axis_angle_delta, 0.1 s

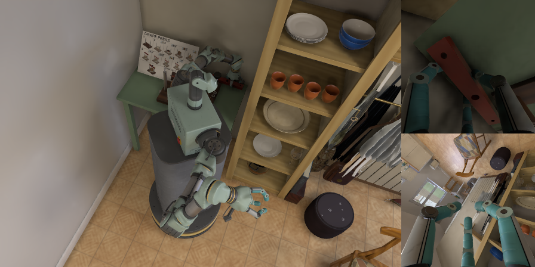R 87 -540 621, 78 -27 -56, 26 96 -11, 30, tips 0 -23 147, 20 11 147, -20 11 147. L 534 509 19, 4 4 -100, -69 -72 -6, 68, tips 0 15 150, 45 -31 150, -47 -31 150. Base. Camera -333 -817 1713, 24 49 -84, 93 -36 6

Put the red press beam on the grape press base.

right position: 0.0 0.0 0.0; rotation: 0.85 -0.49 -0.21 0.1; gripper: 3.0; thumb: 0.0 0.0 0.0; index: 0.0 0.1 0.0; middle: 0.0 0.1 0.0
left position: 0.1 -0.1 -0.1; rotation: 0.08 -0.99 0.12 0.2; gripper: 5.3; thumb: 0.0 -1.8 -0.8; index: -0.8 1.6 -0.1; middle: 1.0 1.7 -0.1
base: 0.0 0.0 0.0
